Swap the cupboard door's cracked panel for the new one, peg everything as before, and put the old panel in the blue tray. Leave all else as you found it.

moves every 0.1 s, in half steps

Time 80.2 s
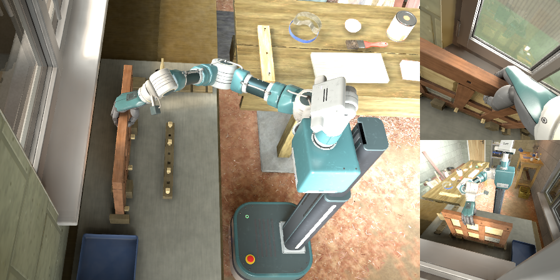C559 R466826456487597480401487501013t515533624i521564626m504558626r487559622l471584609e553823513

Rl499499499
Rl501496500
hold
R509470496
R509468496
R509466496
hold
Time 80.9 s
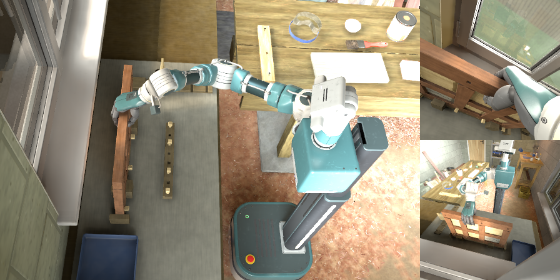C559 R466826456487597480401487501013t515533624i521564626m504558626r487559622l472581609e553823513

hold
hold
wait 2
R510462498
R510458498
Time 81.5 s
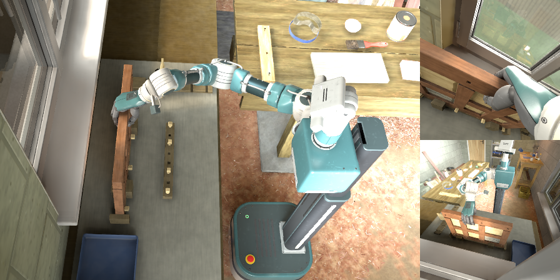C559 R466825456487597480401487501013t515533624i521564626m504558626r487559622l472581609e553823513

R510460498497502507500
hold
R510466498l501497501
R509466496499500504500l502495501
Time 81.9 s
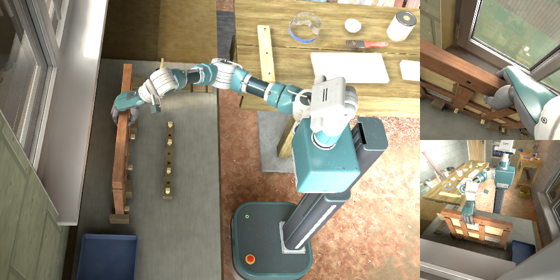C559 R466824456486597480401486501013t515533624i521564626m504558626r487559622l472580609e553823513

hold
Rl502494501
hold
Rl501496500
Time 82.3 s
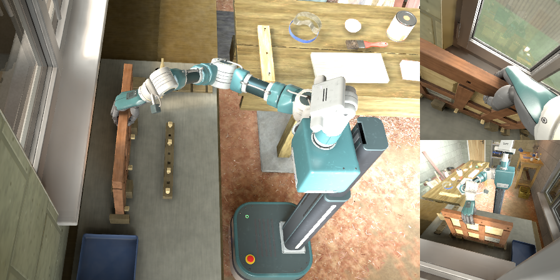C559 R466824456486597480401486500013t515533624i521564626m504558626r487559621l473576610e552822513

hold
R512464498
R512458498
R512458498496502503500
hold
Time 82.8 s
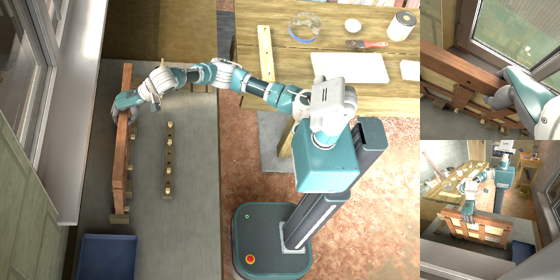C559 R466823456487597479401487500013t515533624i521564626m504558626r487559621l473575610e552822512

hold
hold
hold
R509460496499504506500
R509456496501504506500
